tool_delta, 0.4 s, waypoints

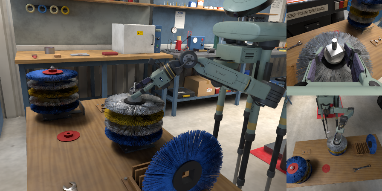R -19 274 878, -80 60 2, 3 0 100, 58. Base. Camera 502, 1 31 95, 100 -4 0

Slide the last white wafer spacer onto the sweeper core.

R499500501501500499515
